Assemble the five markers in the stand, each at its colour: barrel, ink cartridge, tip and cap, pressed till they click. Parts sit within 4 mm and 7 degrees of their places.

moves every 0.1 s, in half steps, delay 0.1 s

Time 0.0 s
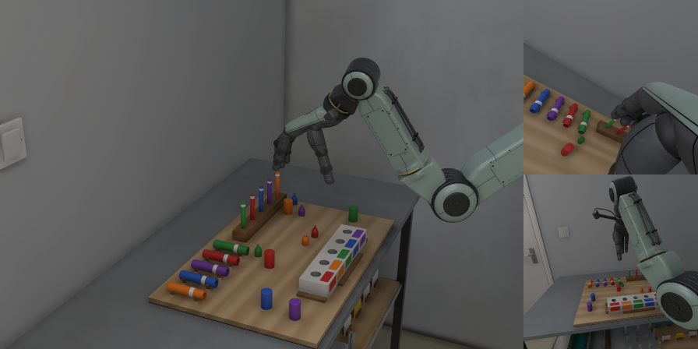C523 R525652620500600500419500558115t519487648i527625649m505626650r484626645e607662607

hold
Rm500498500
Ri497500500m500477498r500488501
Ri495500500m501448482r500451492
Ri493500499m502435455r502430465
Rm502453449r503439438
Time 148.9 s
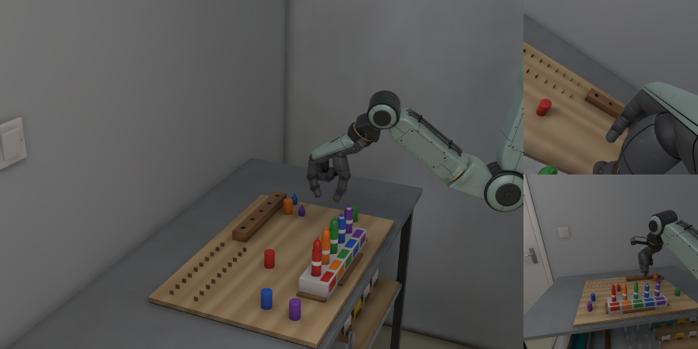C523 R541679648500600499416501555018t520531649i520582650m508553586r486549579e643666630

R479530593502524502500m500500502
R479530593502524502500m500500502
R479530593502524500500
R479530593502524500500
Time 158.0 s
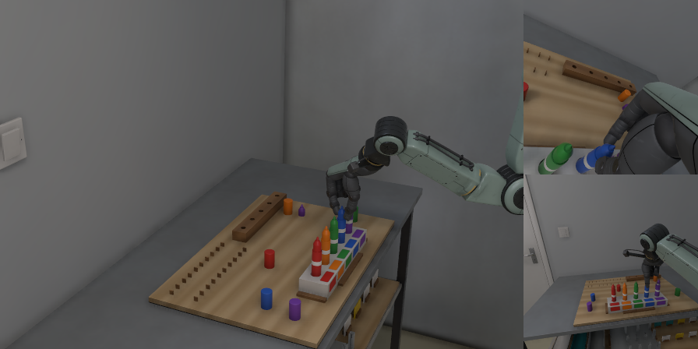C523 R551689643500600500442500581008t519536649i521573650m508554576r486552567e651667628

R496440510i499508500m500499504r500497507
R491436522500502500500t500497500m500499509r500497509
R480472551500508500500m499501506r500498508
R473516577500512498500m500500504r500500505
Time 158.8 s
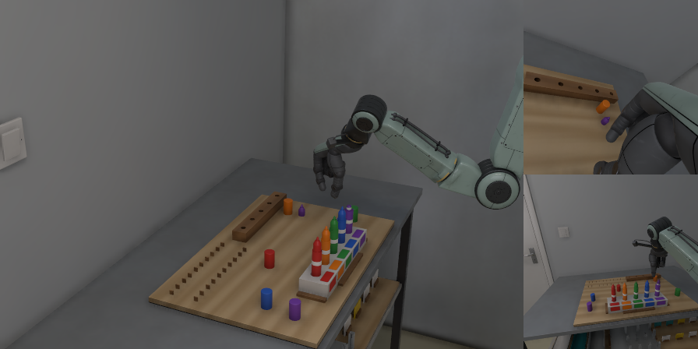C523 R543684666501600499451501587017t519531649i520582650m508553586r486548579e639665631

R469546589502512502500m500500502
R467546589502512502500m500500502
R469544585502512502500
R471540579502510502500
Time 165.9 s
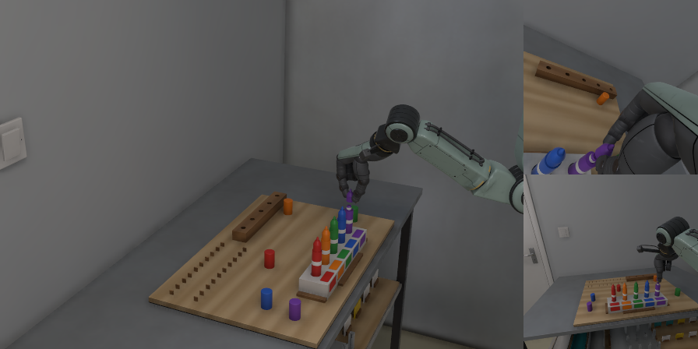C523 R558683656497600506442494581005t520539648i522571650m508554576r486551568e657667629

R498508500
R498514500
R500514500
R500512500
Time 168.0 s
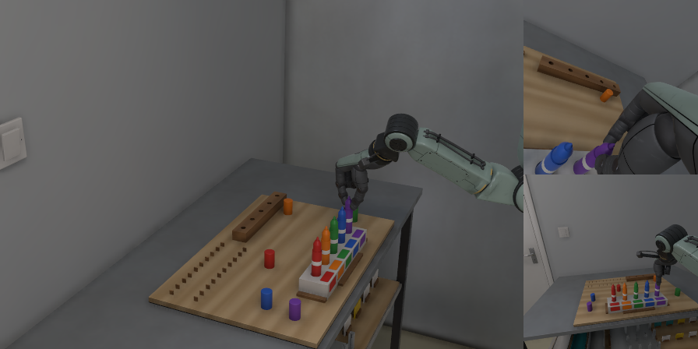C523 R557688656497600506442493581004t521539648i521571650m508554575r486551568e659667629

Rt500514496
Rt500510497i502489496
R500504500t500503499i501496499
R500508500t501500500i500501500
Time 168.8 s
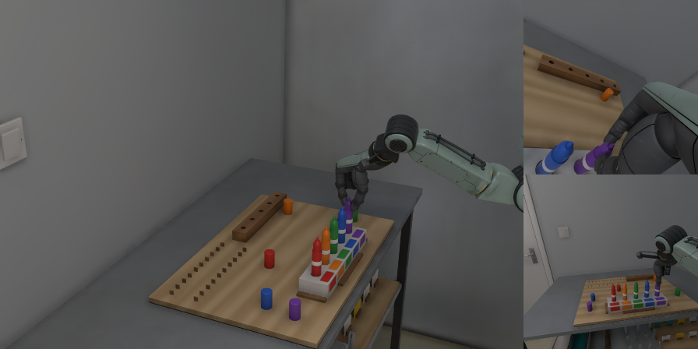C523 R557689656497600506442493581007t521537648i521573650m508554575r486551568e659667629

R500482500t499492500i498509499m500498503r500499503
R498462500t499489500i498511499m500499505r500498507
R494442496500498500500t499492500m500499510r500497508
R482436491498496500500t499497500r500498508
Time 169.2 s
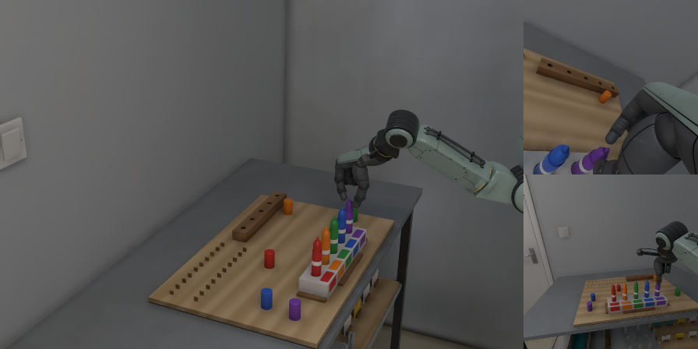C523 R557685656497600506442493581017t520530648i520581650m508553578r486550571e658667629

R455466476498488498500m499500507
R429502462498480496500m500499504r500500503
R416522457498476496500m500500503
R416530457498476498500m500500502r500500501
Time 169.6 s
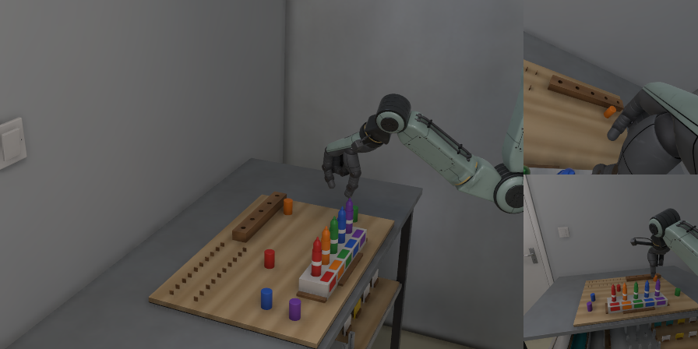C523 R548677651498600505434495575022t520527648i520585650m508552587r486548579e646666629

R418534457498476500500
R418534457496476500500
R416532455496476500500m500501501
R416532457496476500500
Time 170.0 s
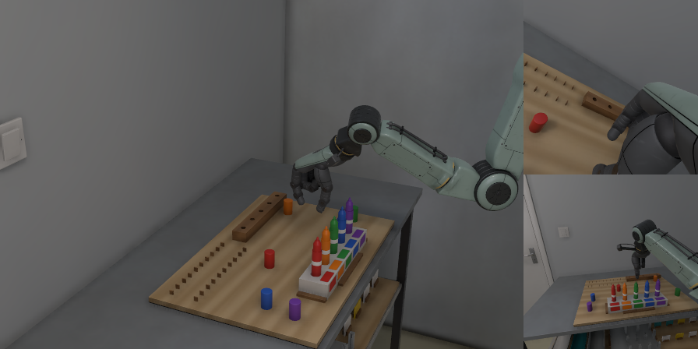C523 R529684642500600503422498562022t520527648i520585650m508552589r486548579e634664628

R421532459496478500500
R429532462498480502500
R449530472498482502500
R469528483498486502500
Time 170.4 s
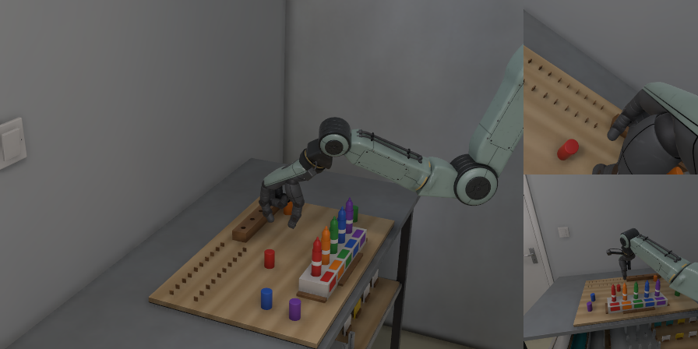C523 R512691633501600501412500548023t520527648i520585650m508553590r486548579e622660627

R486524492498492502500
R496518498498496502500
hold
hold
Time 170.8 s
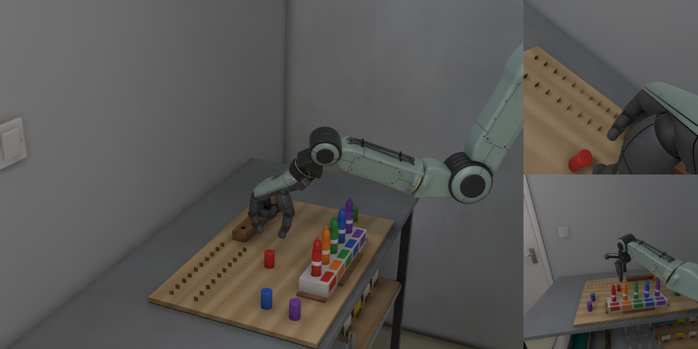C523 R507697631500600500409500542023t520527648i520585650m508553590r486548579e620659627

R500500500500500500500
hold
R500504498
R498518494
R498536488
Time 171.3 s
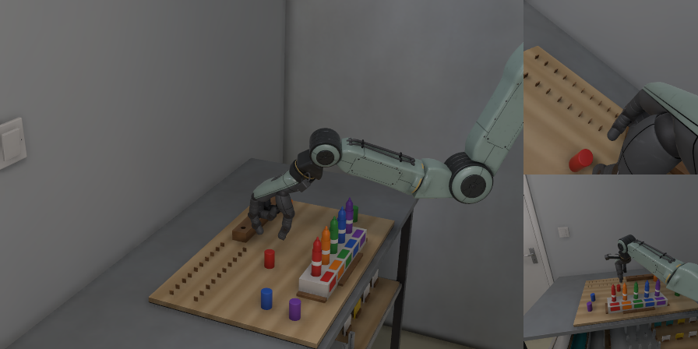C523 R507697631500600500409500541023t520527648i520585650m508553590r486548579e620659627

R498548488500498500500
R500552492
R500540498
R500528500
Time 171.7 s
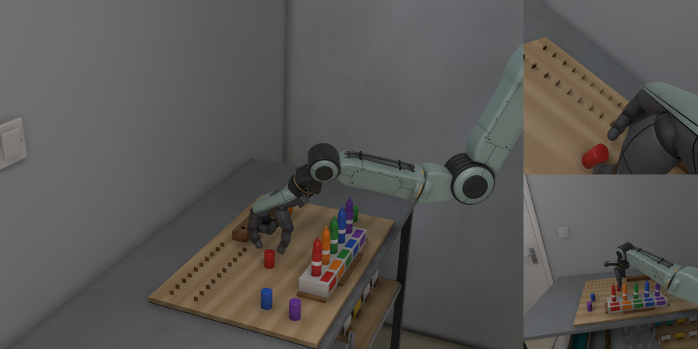C523 R507707628500600500409500541023t520527648i520585650m508553590r486548579e621660626

R500514500
hold
hold
R502500500t500501500
Rt500504500i500496500
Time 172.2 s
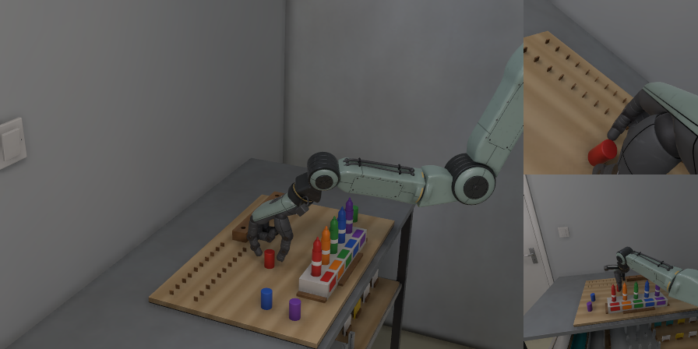C523 R506711628500600500409500541023t520527648i520585650m508553590r486548579e621660626

hold
Rt500504500
Rt500503500i501496500
Rt500503500
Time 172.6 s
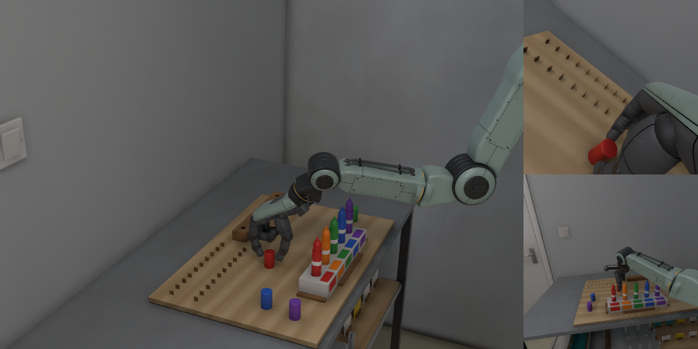C523 R507711628500600500409500541018t520531648i520582650m508553590r486548579e622660626

Rt500503500i501496500
Rt500503500i500497500
Rt500503500i500497500
Rt500503500i500496500
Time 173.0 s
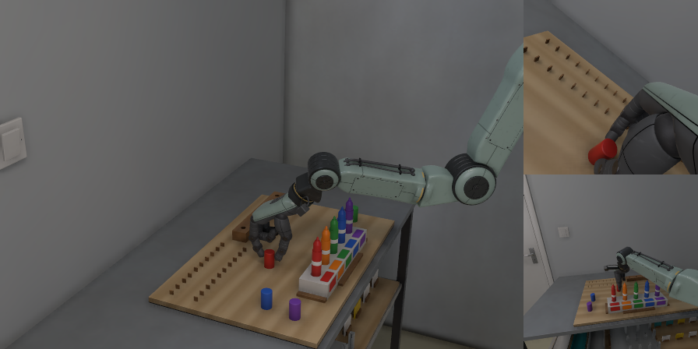C523 R507711628500600500409500541012t520535648i521578650m508553590r486548579e622660626

Rt500501500i500499500
Rt500504499i500495499m500500497r500501498
R500496500t500506498m500499496r500500496
R500480500t500508498i501493498
R502458498i501493498m500500496r500500497
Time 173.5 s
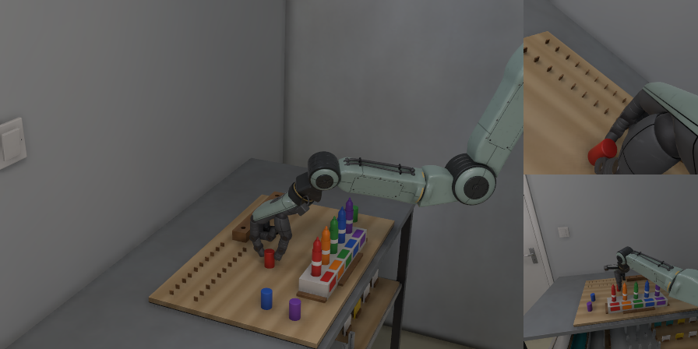C523 R507710628500600500409500541009t520536648i521577650m508552587r486549577e622660626

R514436488i501492498m500500496r500500497
R527422475t501508498m500500496r500500497
R545422460t501509498i501491498m500500496r500501497
R556428448t501511497i502490497m500500496r500501497
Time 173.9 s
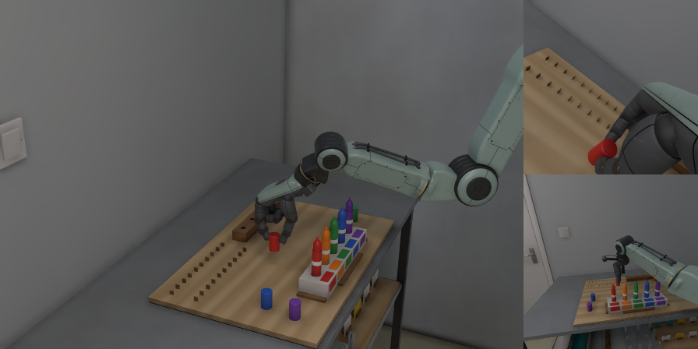C523 R511695624499600500409499541009t519536648i521576650m508552582r486548573e623660625

R560432446t501512497i502489497m500500496r500501497
R562432446i502488497m500500497r500501497
R560434446m500501497r500501497
R556438448r500501498
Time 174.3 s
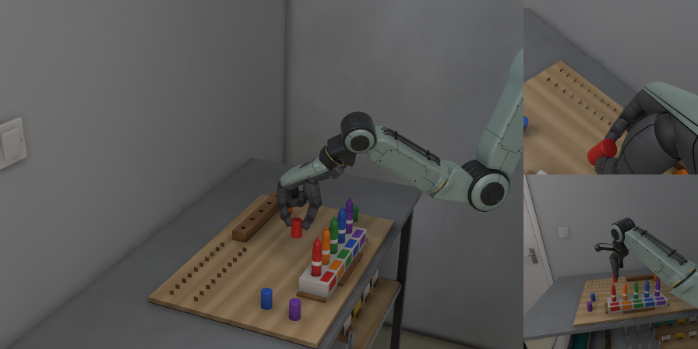C523 R524680612499600500409499541008t520537648i521576650m508552578r486550569e628662622

R547458458
R533482469
R518502485
R506510496
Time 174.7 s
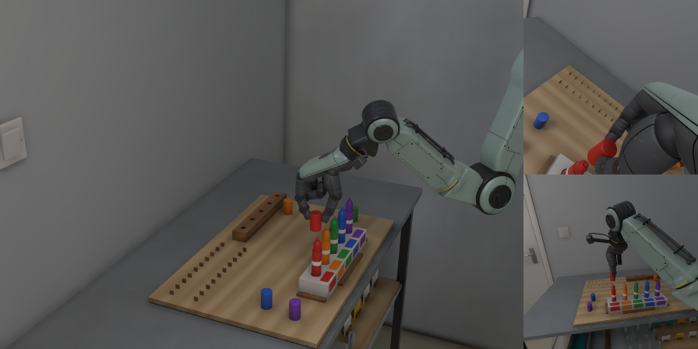C523 R533672604499600500409499541009t520537648i521576650m508553576r486551568e630662619

R500510500
hold
R500500500
hold
R500500500t502514496i502486495m500501500r500501500
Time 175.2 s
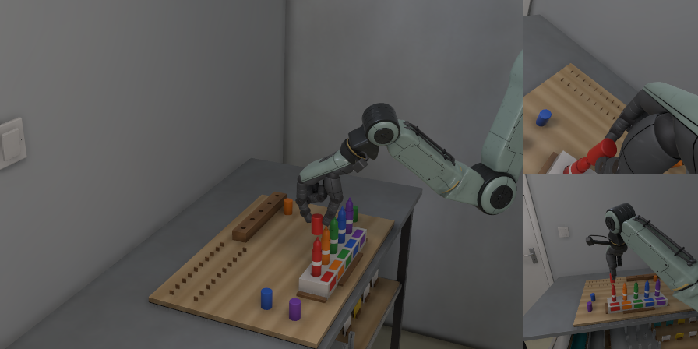C523 R533674604500600500409500541009t520537648i521576650m508553576r486551568e631663619

R502510500t503521494i503480493
R504522500i503479493
R504528498t502522493
R502532500
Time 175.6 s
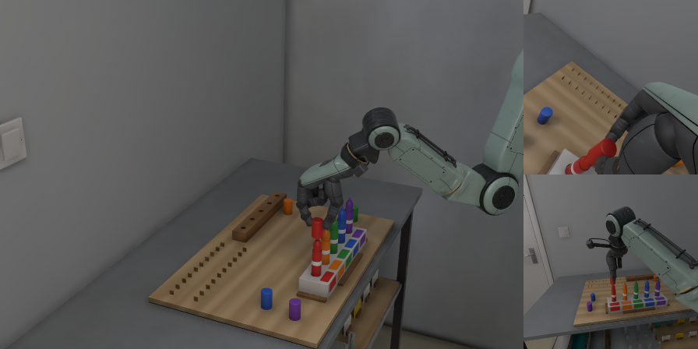C523 R533677603500600500409500541008t520537648i521575650m508554576r486552568e632663619

R502534500
R502532500
R502524500
R500518500
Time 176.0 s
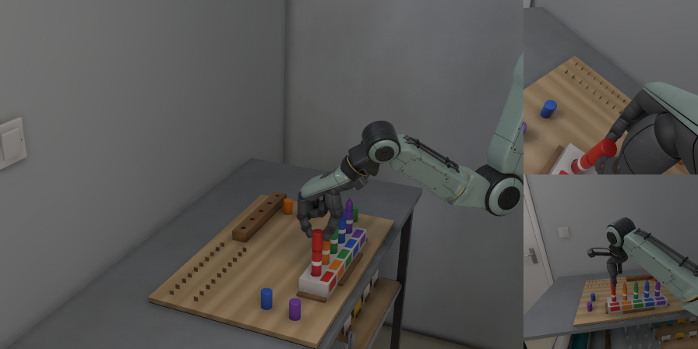C523 R534683603500600500409500541008t520538648i521575650m508554576r486552568e636664621

R500514500
R502516500
R500516500
R500514500
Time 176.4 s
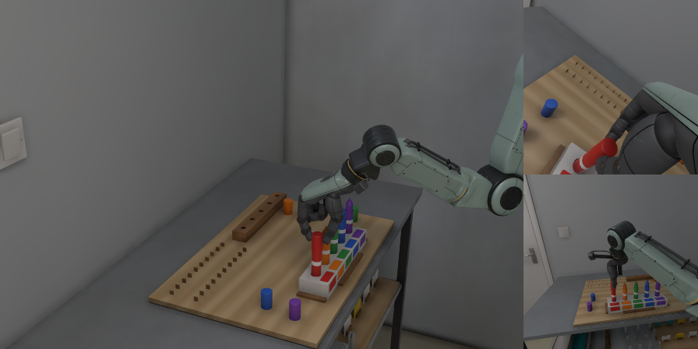C523 R534685603499600500409499541008t519538648i521575650m508554576r486552568e637664621

R502506500
R502498500
R500492500
R500488500
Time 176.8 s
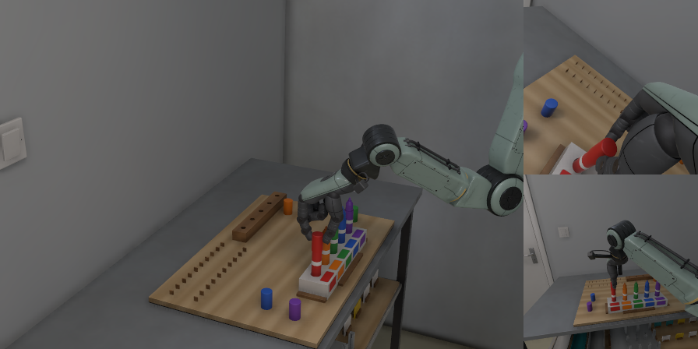C523 R534685603500600500409500541008t519538648i521576650m508554576r486552568e637664621

hold
hold
R500498500
hold
hold
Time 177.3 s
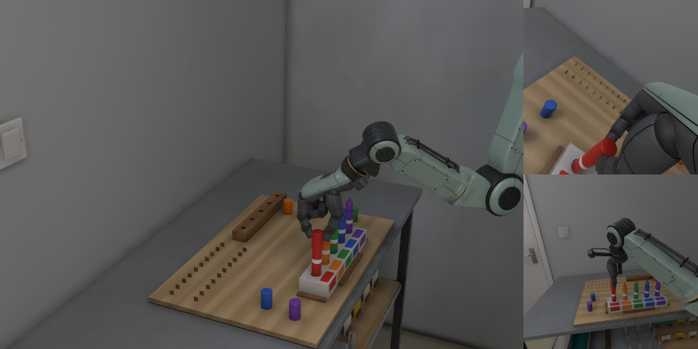C523 R534683603500600500409500541008t519538648i521576650m508554576r486552568e636664621

hold
R502504500t502510497i502489497
R500508500t500501500i500499500
R500506500t500499500i500501500
hold
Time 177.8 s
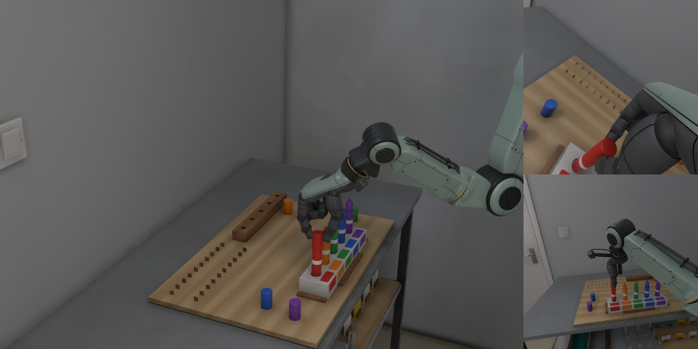C523 R534684603500600500409500541009t520537648i521576650m508554576r486552568e636664621

Rt500500499i500501500
R500496500t500499500
R500478500t500496500i499504500m500500501r500500501
R500460504t500492500i499507499m500501504r500498505
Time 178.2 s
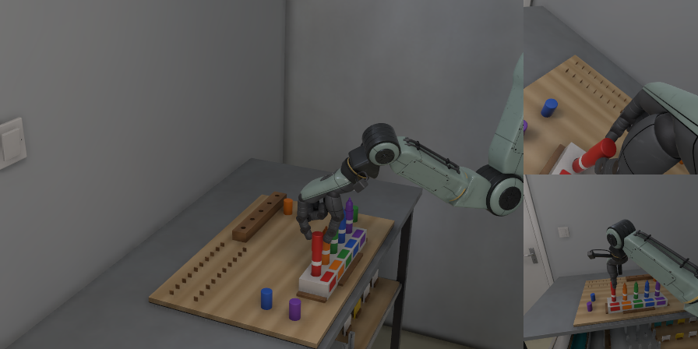C523 R534684603500600500409500541012t520535648i521578650m508554576r486552568e636664621

R497446520500494500500t500493500m500498508r500497508
R493446542500488500500i500503500m500496507r500497508
R486474571500480500500m500497506r500499506
R483508591500472500500m500499504r500500504
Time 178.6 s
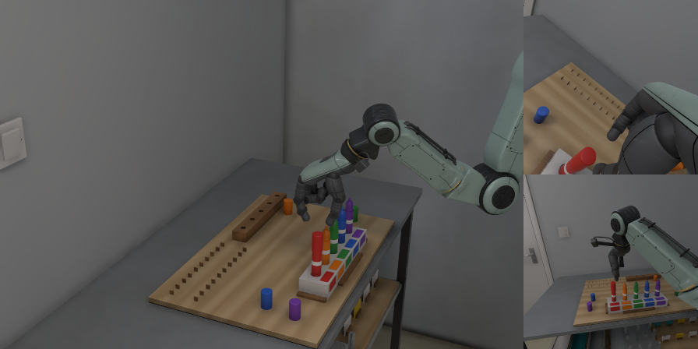C523 R533674608500600500407500536021t519528648i520585650m508552583r486549575e632663621

R483526601500470500500
R483528601500472500500m499500503
R483526599500472500500m499501502r500500501
R483526599500470500500
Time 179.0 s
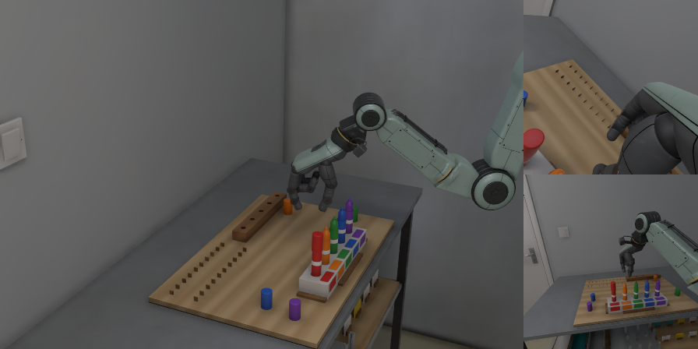C523 R530677629500600500401500515021t519527648i520585650m508551587r486549579e634664629

R483526601500470502500m500501502
R481526601502470502500
R481524601502470500500m500501501
R483526601500472500500
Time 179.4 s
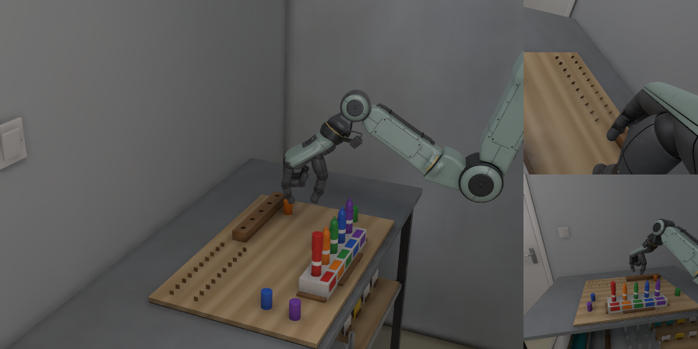C523 R526683651500600500400500491022t519527648i520585650m508552589r486549580e631663637

R483526601500472500500
R483526599502470500500
R483524599502470502500
R483524599500470502500
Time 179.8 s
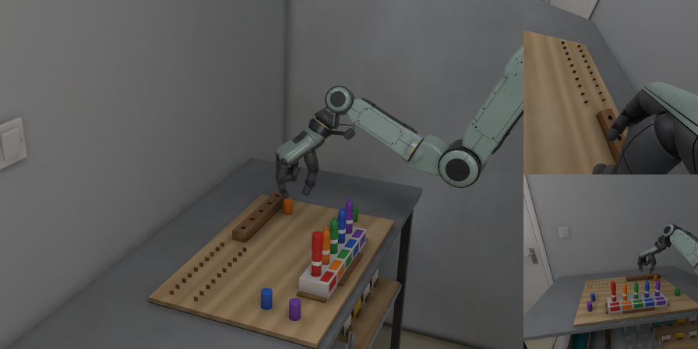C523 R523689674501600500405501469022t519527648i520585650m508552589r486549580e622658649

R483522593500472500500
R485522585502476500500
R488518568502480500500
R492512552502484500500
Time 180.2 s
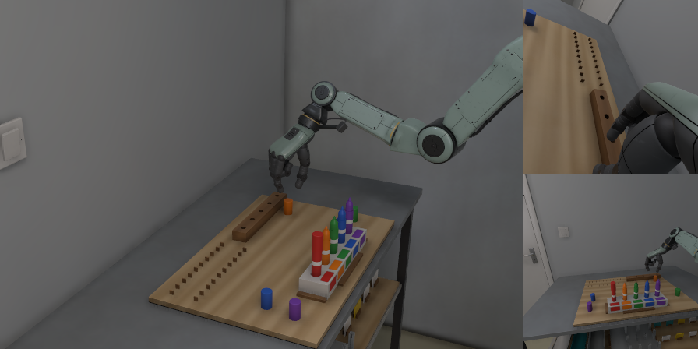C523 R520695695500600499414500449022t519527648i520585650m508552589r486549580e612648664

R493506534502490502500
R497504520500494502500
R498502510
hold
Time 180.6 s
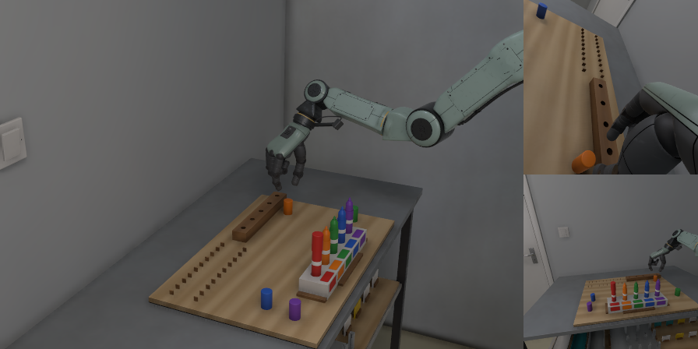C523 R518697703500600500419500442022t519527648i520585650m508552589r486549580e607642671

hold
R504520494502500500500
R508540492
R506550494
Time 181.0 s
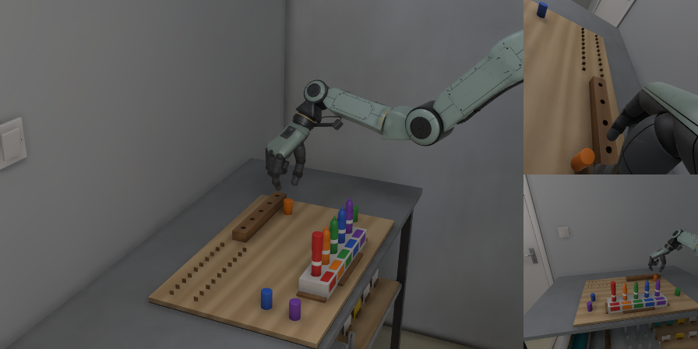C523 R518698703500600500419500441022t519527648i520585650m508552589r486549580e607642671

R504550496
R502540498
R500528500
R500512500
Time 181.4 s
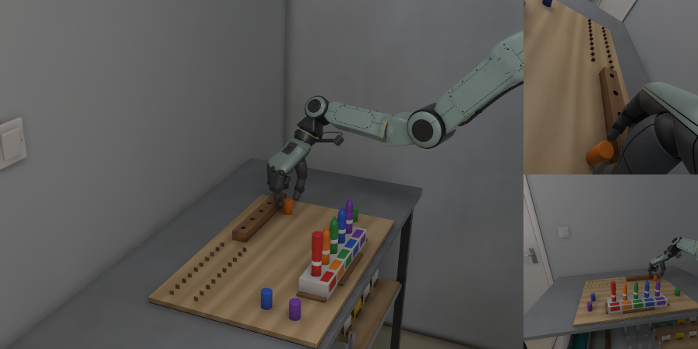C523 R520709702500600500419500441022t519527648i520585650m508552589r486549580e608643671

hold
R500500500
hold
Ri500498500
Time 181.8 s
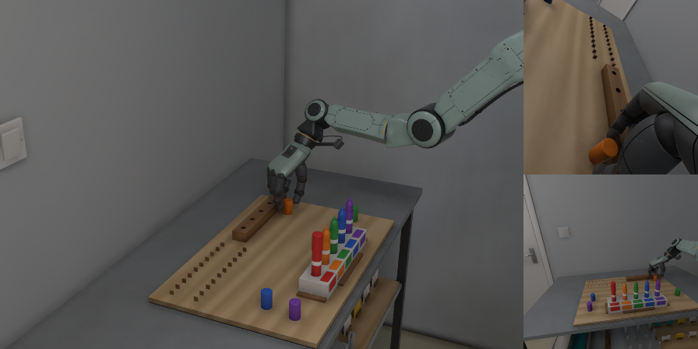C523 R519711702500600500419500441022t519527648i520585650m508552589r486549580e608643671

Rt500504501i500495500
Ri500495500
Ri500495500
Rt500505500i500495500
Rt500506500i501495500
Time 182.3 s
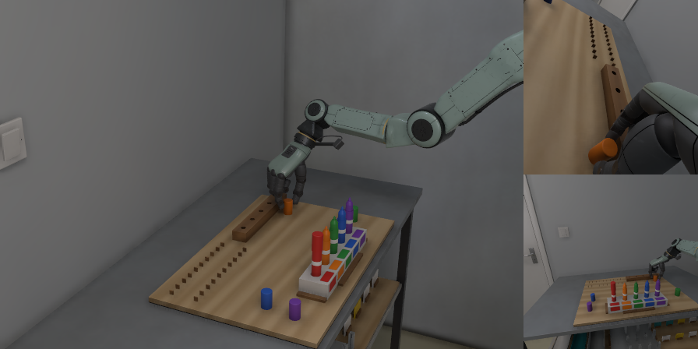C523 R519711702500600500419500441016t520531649i520579650m508552589r486549580e608642671

Rt500506500i501494500
Rt500502500i500497500
Rt500504498i500495498m500500499r500500499
Rt501509497i501491497m500500496r500500496
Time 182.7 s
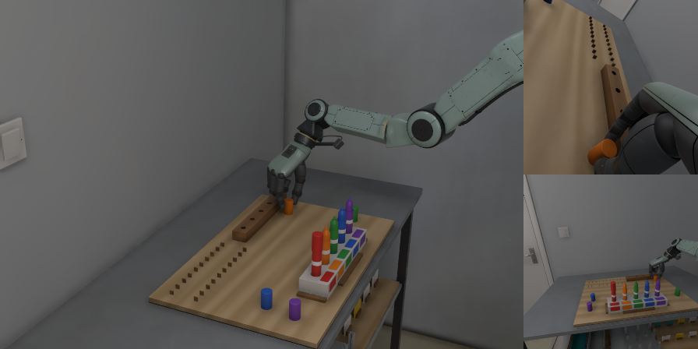C523 R519711702500600500419500441011t519534649i521576651m508553589r486549580e608642671

R500498500t501514496i502487496
R500480500i502488497m500500496r500500496
R502458496m500500496r500500497
R505444478500502500500m500500496r500500497
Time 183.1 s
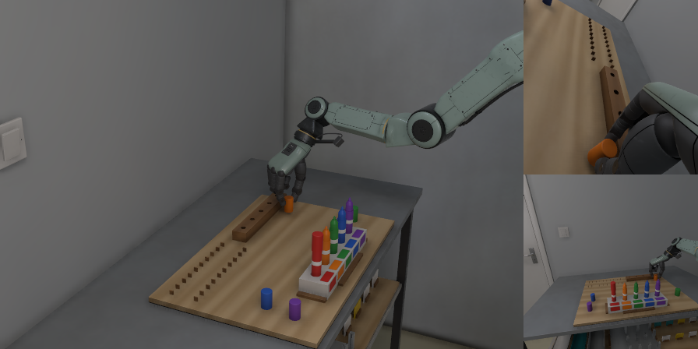C523 R519707702500600500419500441009t519536648i521575650m508553585r486549575e608643671

R511440458500504498500m500500496r500501497
R516450435500506498500m500500496r500501497
R521462415500508500500
R525468405498508500500t502513497m500500497r500501497
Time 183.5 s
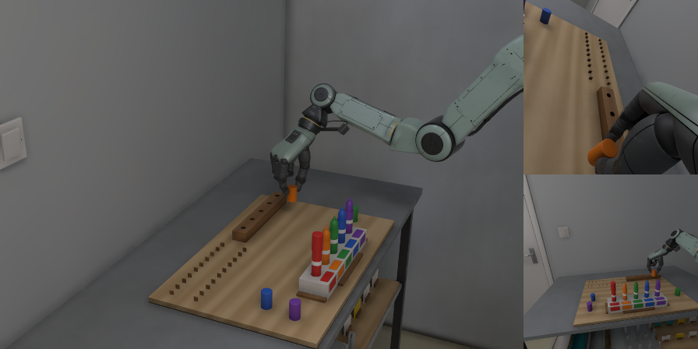C523 R522695691500600501417500445009t519536648i521575650m508553580r486550571e612649664

R525468403498508498500m500500497r500501497
R525468403498508498500
R525468401498508500500t502512497m500501498r500501498
R525468403500508500500
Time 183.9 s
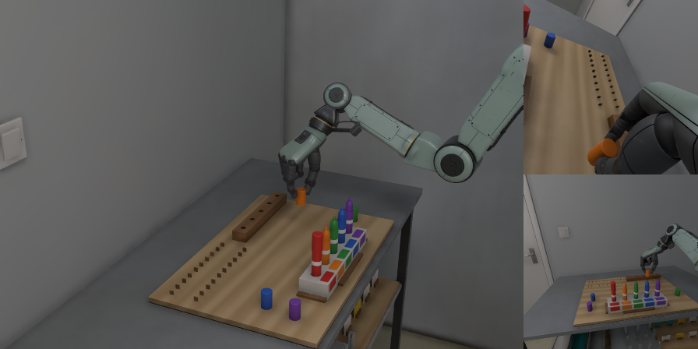C523 R527688670500600501413500450009t519536649i521575650m508553577r486551568e621657651

R525468403498508498500
R523466403498508498500
R523466403498508500500
R525468403498508500500
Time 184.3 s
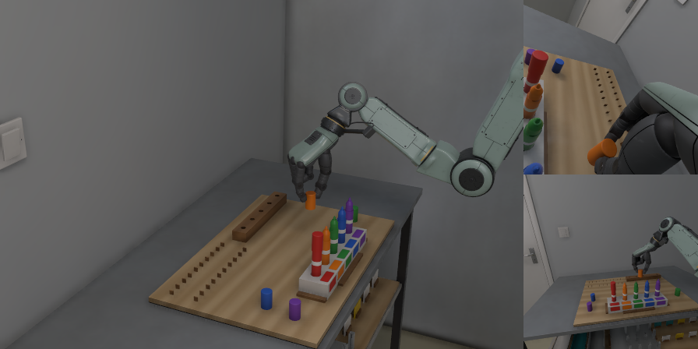C523 R532680648500600501410500456010t520536649i521575650m508554576r486551567e628662641

R525468405500506498500
R523466405500506500500
R523468407498508500500
R519482425498506500500
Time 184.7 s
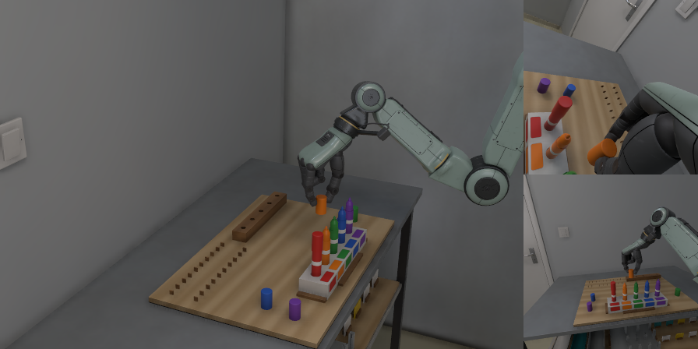C523 R537673626500600501408500462010t520536649i521575650m508554576r486551567e633664633

R514498447498504498500
R507508472
R502514490
R500512498
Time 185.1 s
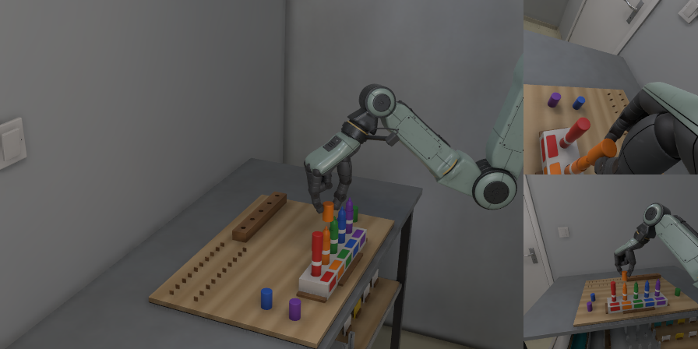C523 R539673616500600500407501464010t520536649i521575650m508554576r486551567e636664630

hold
hold
R498512502
R496522504t503518495i503482494
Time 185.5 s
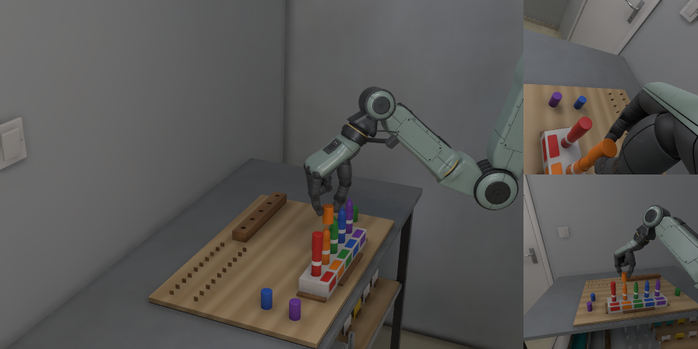C523 R539674616500600500407500464010t520536649i521575650m508554576r486551567e636664630

R496528504t503522493i503479492
R500532502t503523493i504477492
R502534500
R502532500
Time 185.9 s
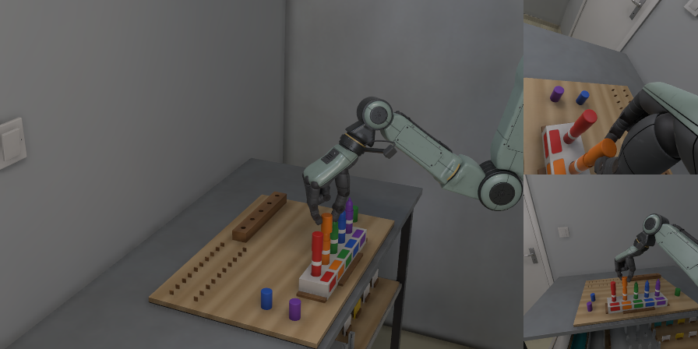C523 R539681617501600500407501464009t520536649i522574650m508554576r486551567e639665630

R502526500
R500518500
R500514500
R502518500
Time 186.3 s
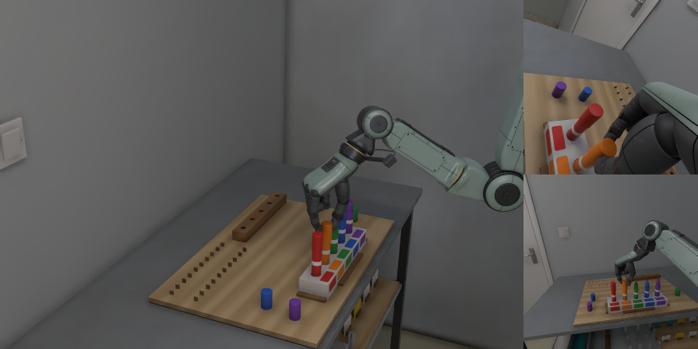C523 R539685617500600500407500464009t520536649i523574650m508554576r486551567e642666630

hold
hold
R500508500
R502500500
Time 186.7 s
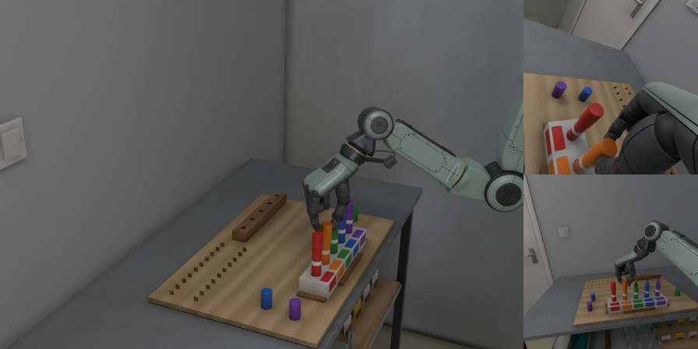C523 R539685617500600500407499464009t520536649i523574650m508554576r486551567e643666630

R502494500
R500490500
R500490500t504523493
hold
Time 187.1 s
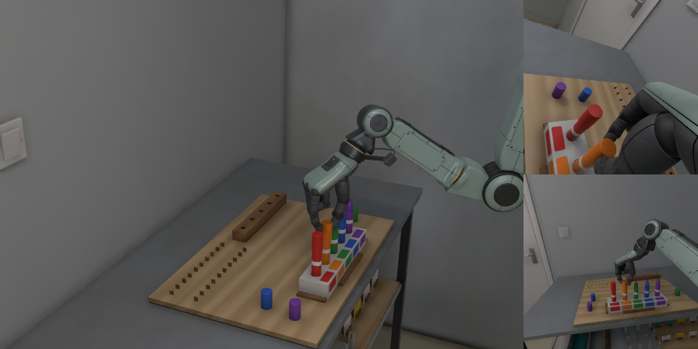C523 R539684617500600500407500464009t520536649i523574650m508554576r486551567e642666630

hold
hold
R500504500t502512497i501488497
R500506500t499500500i500499500
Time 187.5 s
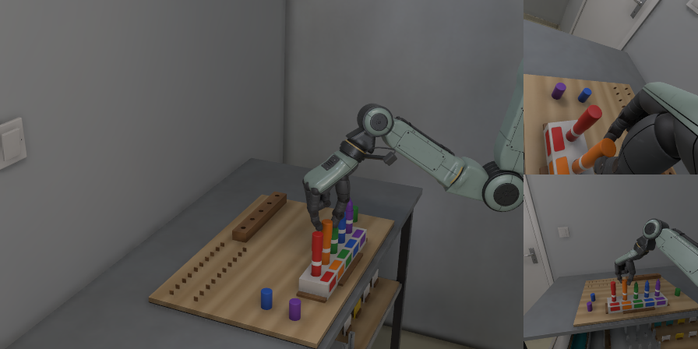C523 R539684617500600500407500464009t520536649i523574650m508554576r486551567e642666630

Rt500499500i500501500
R500502500
Rt500500499i500501500
R500496500t500499500
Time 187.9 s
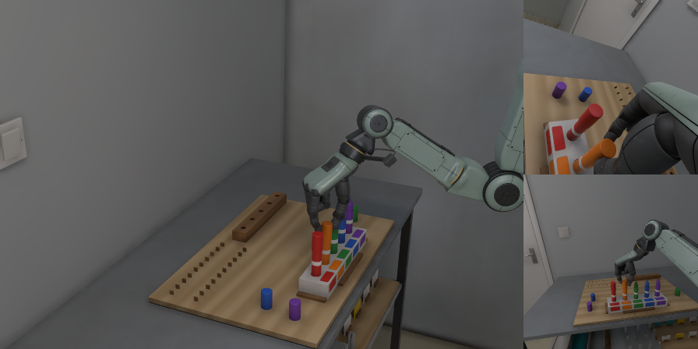C523 R539685617501600500407500464012t520534649i522576651m508554576r486551567e642666630

R500480500t500496500i499505500m500500501r500500501
R502460504500502500500t500492500i498509499m500499506r500498506
R507446520500506500500t500494500i498507499m500498509r500499506
R513444540500510500500t500497500m500498509r500499506
